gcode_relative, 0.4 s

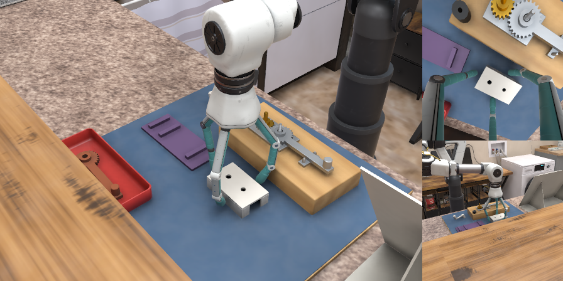R 525 101 31, 0 0 -100, 3 100 0, 84, tips 0 -48 199, 43 24 199, -42 25 199. Camera 927 555 636, -47 -60 -64, -78 63 -1

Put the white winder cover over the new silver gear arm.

G91 G1 X0.0 Y0.0 Z0.0 A0.0 B0.0 C0.0 S73.9
M100 (thumb) 0.0 5.2 0.0
M100 (index) -5.4 -2.0 -0.3
M100 (middle) 4.7 -3.0 -0.3
